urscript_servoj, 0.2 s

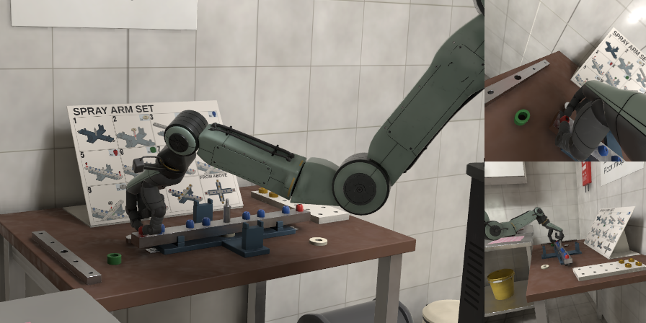R joints -65 27 81 -23 -78 38, 422 574 42, 1 1 -100, 91 42 1, 4, tips 23 39 128, 24 70 130, 8 54 76, -13 52 67. Torso joints 679. Base. Camera -1057 664 487, 96 -19 -19, -19 -98 3
servoj([-1.1280, 0.4746, 1.4097, -0.4042, -1.3623, 0.6707])
rq_move(247)
set_thumb([0.023, 0.039, 0.128])
set_index([0.024, 0.070, 0.130])
set_middle([0.008, 0.054, 0.076])
set_ring([-0.013, 0.052, 0.067])
set_torso([0.679])
set_base([0.000, 0.000, 0.0000])

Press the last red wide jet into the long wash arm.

servoj([-1.1280, 0.4739, 1.3744, -0.4056, -1.3382, 0.6819])
rq_move(255)
set_thumb([0.027, 0.057, 0.120])
set_index([0.028, 0.053, 0.120])
